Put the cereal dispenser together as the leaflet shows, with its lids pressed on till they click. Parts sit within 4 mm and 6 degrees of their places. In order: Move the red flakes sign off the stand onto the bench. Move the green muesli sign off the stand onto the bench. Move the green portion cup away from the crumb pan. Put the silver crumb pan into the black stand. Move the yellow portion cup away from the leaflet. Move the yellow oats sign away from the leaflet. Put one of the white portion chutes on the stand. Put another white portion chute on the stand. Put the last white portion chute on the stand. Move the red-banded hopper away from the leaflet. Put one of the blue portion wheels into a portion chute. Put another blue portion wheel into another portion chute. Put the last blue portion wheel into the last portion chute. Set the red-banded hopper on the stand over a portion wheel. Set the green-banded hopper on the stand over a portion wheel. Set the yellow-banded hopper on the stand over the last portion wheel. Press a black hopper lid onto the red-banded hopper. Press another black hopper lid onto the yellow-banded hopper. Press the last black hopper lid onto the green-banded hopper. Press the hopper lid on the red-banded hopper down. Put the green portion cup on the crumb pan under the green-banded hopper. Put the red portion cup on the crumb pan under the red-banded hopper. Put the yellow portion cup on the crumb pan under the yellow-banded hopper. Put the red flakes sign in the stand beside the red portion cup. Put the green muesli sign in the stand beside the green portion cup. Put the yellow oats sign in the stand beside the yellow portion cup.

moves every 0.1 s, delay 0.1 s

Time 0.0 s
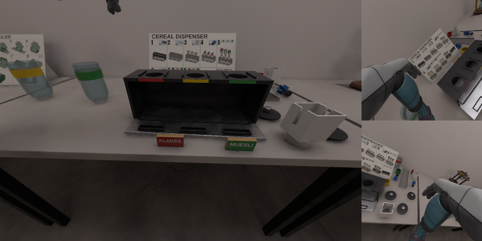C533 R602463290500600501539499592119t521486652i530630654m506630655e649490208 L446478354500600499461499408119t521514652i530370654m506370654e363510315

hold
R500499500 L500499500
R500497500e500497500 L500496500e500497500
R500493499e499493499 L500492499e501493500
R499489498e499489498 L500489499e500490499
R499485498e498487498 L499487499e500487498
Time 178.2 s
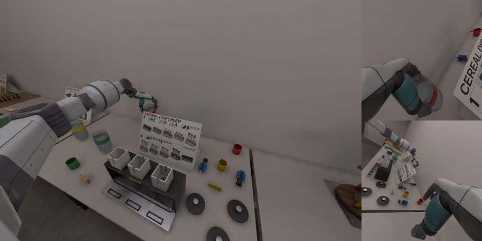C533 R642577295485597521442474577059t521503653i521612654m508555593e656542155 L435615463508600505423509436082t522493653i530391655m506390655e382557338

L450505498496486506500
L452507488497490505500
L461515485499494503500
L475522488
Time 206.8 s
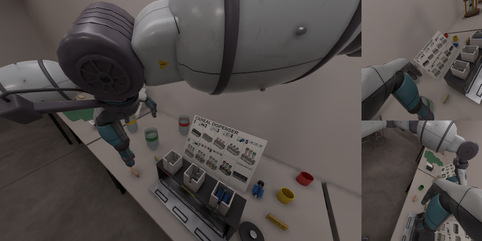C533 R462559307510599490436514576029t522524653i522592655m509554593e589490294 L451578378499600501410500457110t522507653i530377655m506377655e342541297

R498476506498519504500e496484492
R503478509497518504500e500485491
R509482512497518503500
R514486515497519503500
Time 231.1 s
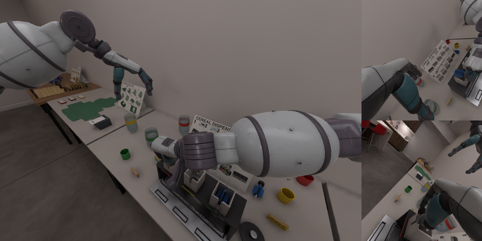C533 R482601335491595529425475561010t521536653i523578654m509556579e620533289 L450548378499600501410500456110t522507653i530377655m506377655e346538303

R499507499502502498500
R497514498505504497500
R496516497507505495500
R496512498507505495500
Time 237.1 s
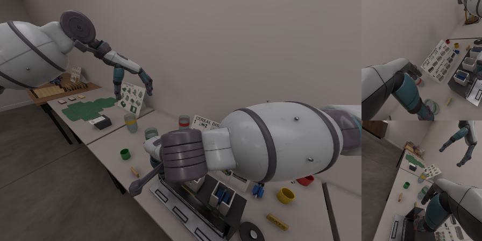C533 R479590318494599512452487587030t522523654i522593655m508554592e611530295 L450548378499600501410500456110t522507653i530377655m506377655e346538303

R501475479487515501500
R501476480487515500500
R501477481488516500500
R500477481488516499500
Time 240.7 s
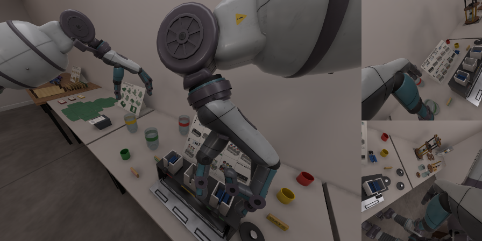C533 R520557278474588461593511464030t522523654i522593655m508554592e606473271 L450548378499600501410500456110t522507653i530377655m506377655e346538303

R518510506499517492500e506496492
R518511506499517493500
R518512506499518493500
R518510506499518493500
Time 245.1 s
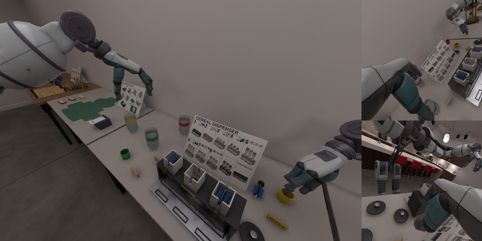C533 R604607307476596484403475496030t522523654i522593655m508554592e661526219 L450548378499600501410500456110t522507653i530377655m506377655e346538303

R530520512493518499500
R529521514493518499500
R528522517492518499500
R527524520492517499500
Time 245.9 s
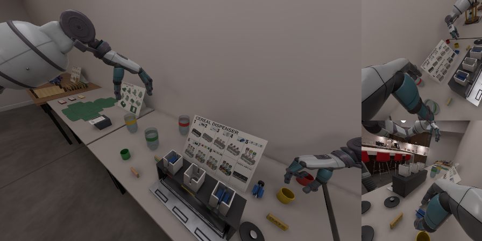C533 R623625323468591474413483547030t522523654i522593655m508554592e660536225 L450548378499600502410500456110t522507653i530377655m506377655e346538303

R483527541490515496500e488512538
R477528540490514496500e487515536
R477528534492511496500e486512535
R482529525494508497500
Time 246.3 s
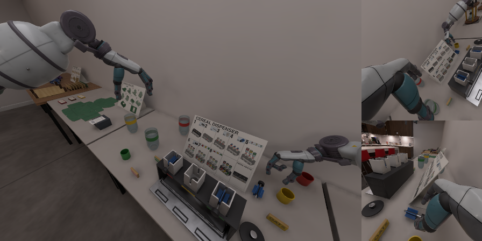C533 R617637339466588466425496566030t522523654i522593655m508554592e655541242 L450548378499600501410500456110t522507653i530377655m506377655e346538303

R490525515
R496523504
R499513500
hold
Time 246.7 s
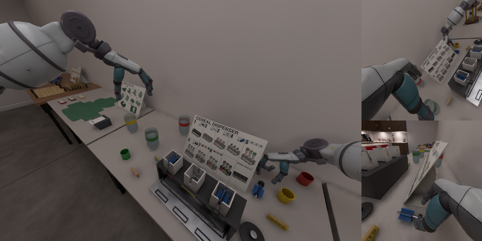C533 R613648344466587465428500569030t522523654i522593655m508554592e651547251 L450549378499600501410500456110t522507653i530377655m506377655e346538303

hold
hold
R500500500
hold
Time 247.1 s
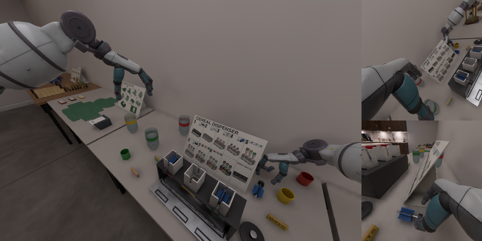C533 R613648344466587465428499569030t522523654i522593655m508554592e651547251 L450549378499600501410500456110t522507653i530377655m506377655e346538303

hold
R499509499
R497519499499500500500
R497527499
R499528500
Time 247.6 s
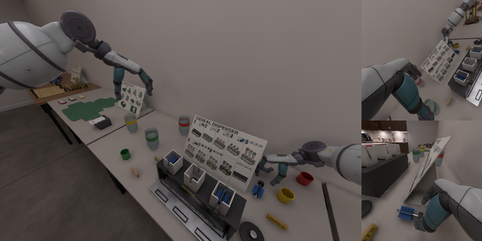C533 R613651344466587465428500569030t522523654i522593655m508554592e650549252 L450549378499600501410500456110t522507653i530377655m506377655e346538303

R500524500
R500517499
R500508500
R500503500
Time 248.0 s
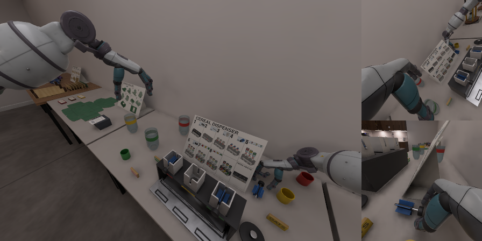C533 R612661344466587464428500569030t522523654i522593655m508554592e648556254 L450549378499600501410500456110t522507653i530377655m506377655e346538303

hold
R499500500500499500500
hold
R500500500
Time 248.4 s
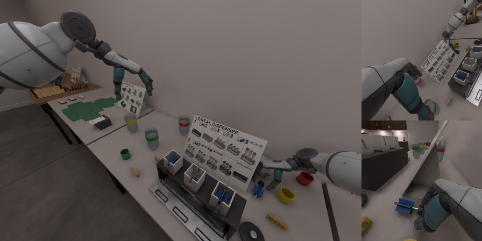C533 R612662344466587464428500569030t522523654i522593655m508554592e648556254 L450549378499600501410500456110t522507653i530377655m506377655e346538303

Rt500502500i500499500
Rt500506500i501495500
hold
Rt499505500
Rt500505499i500496500
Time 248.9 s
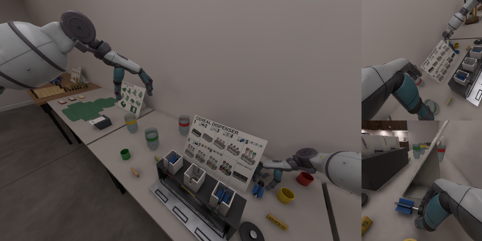C533 R612662344466587464427500569024t522527654i523589655m508554592e648556254 L450549378499600501410500456110t522507653i530377655m506377655e346538303

Rt500505499i500496500
Rt500504500i500496500
Rt500503500i500496500
Rt500503500i500496500
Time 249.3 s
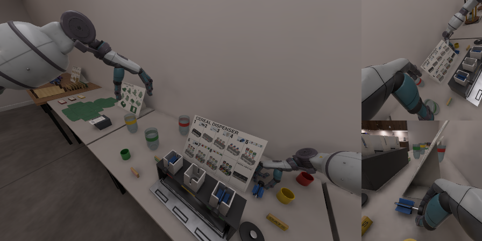C533 R612662344466587464427500569017t522532653i523585655m508554592e648556254 L450549378499600501410500456110t522507653i530377655m506377655e346538303

Rt500504500i500496500
Ri500496500
Rt500499500i500498500
Rt500506498i501493498m500500499
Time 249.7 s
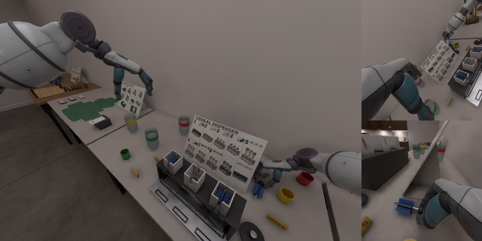C533 R612662344466587464427500569012t522535653i523582655m508554592e648556254 L450549378499600501410500456110t522507653i530377655m506377655e346538303

Rt501514496i502486496m501500496
Rt502520494i503481494
Rt502520494i503481494m500500496
Rt502520494i503480494m500500496
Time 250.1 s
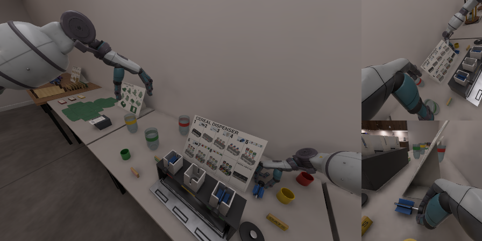C533 R612662344466587464427500569009t521537652i523580654m509554589e648556254 L450549378499600501410500456110t522507653i530377655m506377655e346538303

Rm500500496
Rt502520494m500500496
R500498500t502521494i503479493m500500496
R500489500m500500496
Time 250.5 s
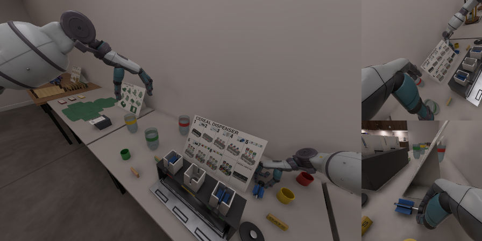C533 R612662344466587464427500569009t521537652i523579654m509554585e648556254 L450549378499600501410500456110t522507653i530377655m506377655e346538303

R501478500t503521494m500500496
R505464498m500501497
R510455495
R516449494e510470483
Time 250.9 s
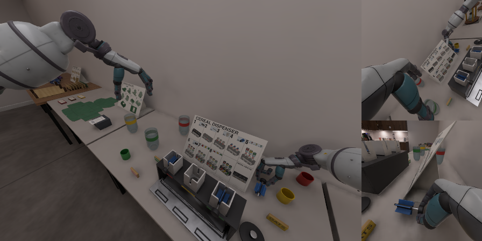C533 R613654343466587464427500569009t521537653i523579654m509554580e650551251 L450549378499600501410500456110t522507653i530377655m506377655e346538303

R519450491e509471482
R519450489e509473480
R518449487e509475476
R512450482e509476473
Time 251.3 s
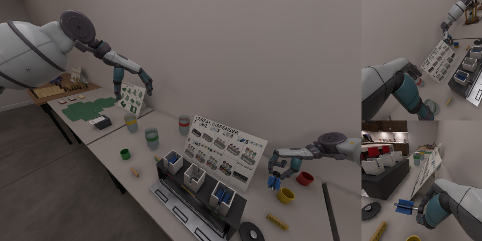C533 R621629339466587465427500569009t521537653i523579654m509555579e655536240 L450548378499600501410500456110t522507653i530377655m506377655e346538303

R506449479e508473471
R497452474e508476467
R490455472e510490460
R483457473e509494462
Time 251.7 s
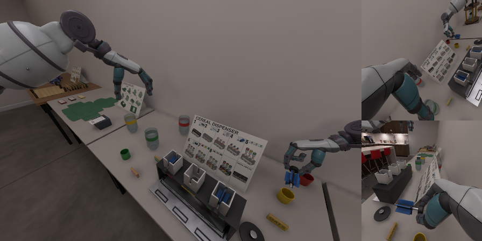C533 R623611331466587465427500569009t521537653i523579654m509555579e658528230 L450548378499600501410500456110t522507653i530377655m506377655e346538303

R477462478e505490471 Le500499501
R471473492e500487489
R468484504
R471498508
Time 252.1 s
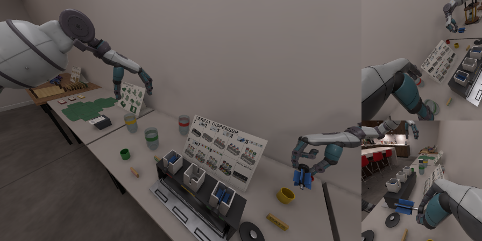C533 R614595323467588465427500569009t521537653i523579654m509555579e660524218 L450548378499600502410500457110t522507653i530377655m506377655e346538303

R479501509
R490500506
hold
hold
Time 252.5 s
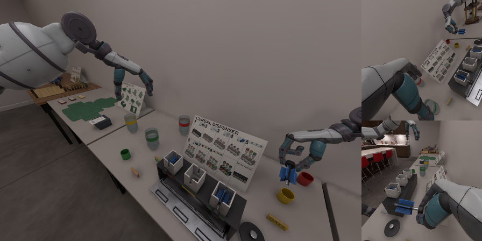C533 R605595325467587464427501569009t521537653i523579654m509555579e660523221 L450549378499600501410500456110t522507653i530377655m506377655e346538303

hold
hold
B500501500
B499504499
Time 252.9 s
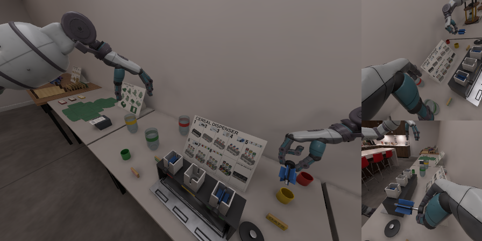C533 R605595325466587464427500569009t521537653i523579654m509555579e660523222 L450549378499600502410500456110t522507653i530377655m506377655e346538303

B499506497
B498508496
B497510495
B497513494
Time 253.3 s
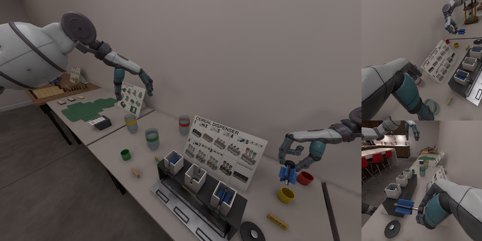C533 R605595325466587464427500569009t521537653i523579654m509555579e659523222 L450549378499600501410500456110t522507653i530377655m506377655e346538303

B497515493
B496518492
B495520491
B495522489
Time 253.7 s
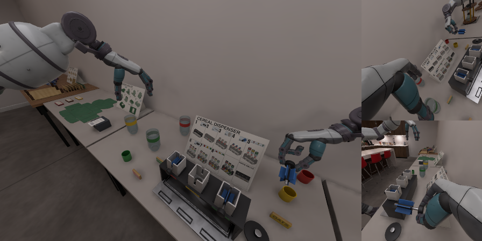C533 R605595325466587464427500569009t521537653i523579654m509555579e659523222 L450549378499600501410500456110t522507653i530377655m506377655e345538303

B495523489
B494525488
B494527487
B494529486
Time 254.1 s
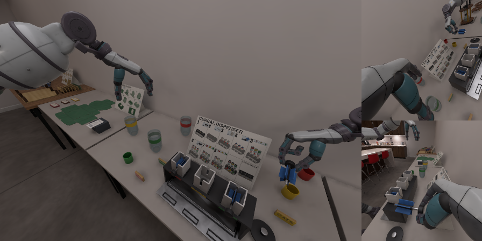C533 R605595325466587464427500569009t521537653i523579654m509555579e658523221 L450549378499600501410500456110t522507653i530377655m506377655e345538304

B493531485
B493533485
B492534484
B492535484
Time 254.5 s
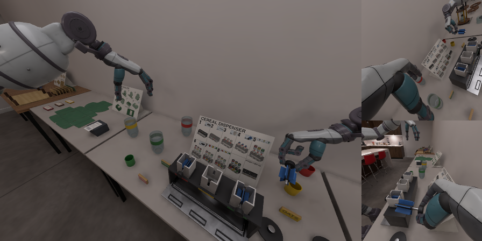C533 R605595325466587464427500569009t521537653i523579654m509555579e658523221 L450549378499600501410500456110t522507653i530377655m506377655e344538304

B492537483
Rt504521493m500501499 B492538482
B492539481
B491539481
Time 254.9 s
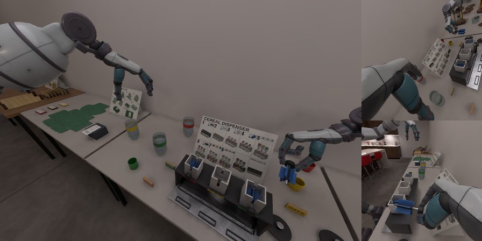C533 R605595325466587464427500569010t521537653i523579654m509555579e659523222 L450549378499600501410500456110t522507653i530377655m506377655e346538303

B491540481
B491541481
B491541481
B491541480
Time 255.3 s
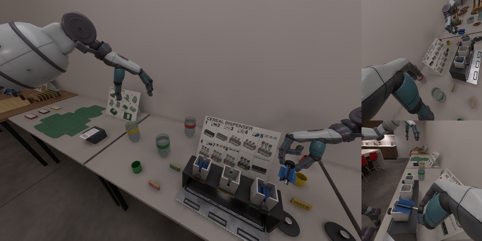C533 R605595325466587464427500569010t522537652i523579654m509556578e657523221 L450549378499600501410500456110t522507653i530377655m506377655e344538305

B491542480
B491542480
B491542481
B491541481
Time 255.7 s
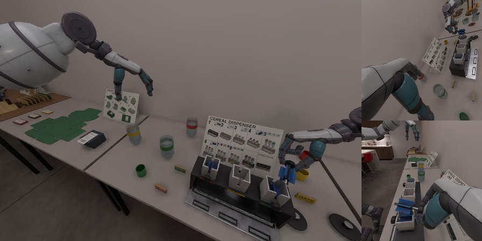C533 R605595325466587464427500569010t522537652i523579654m509556578e657523221 L450549378499600501410500456110t522507653i530377655m506377655e344538304

B491541481
B491541480
B491540481
B491539481
